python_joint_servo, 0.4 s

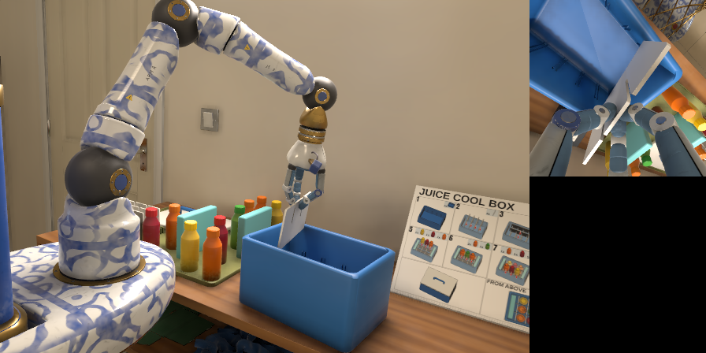R joints -4 26 -49 102 29 67 -153, 434 -211 247, 4 14 -99, -14 98 13, 0, tips 0 -9 146, 5 4 145, -6 4 145. Torso joints 585. Base. Camera -398 -620 493, 84 51 -20, 53 -85 6
arm.servo_j([-0.073, 0.453, -0.855, 1.781, 0.506, 1.174, -2.675])
arm.gripper.move(0.000)
arm.move_thumb(0.000, -0.009, 0.146)
arm.move_index(0.005, 0.004, 0.145)
arm.move_middle(-0.006, 0.004, 0.145)
torso.move(0.585)
base.move(0.000, 0.000, 0.000)

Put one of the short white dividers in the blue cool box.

arm.servo_j([0.130, 0.604, -0.798, 1.708, 0.718, 1.343, -2.700])
arm.gripper.move(0.030)
arm.move_thumb(0.000, 0.015, 0.128)
arm.move_index(-0.024, -0.014, 0.118)
arm.move_middle(0.022, -0.014, 0.118)
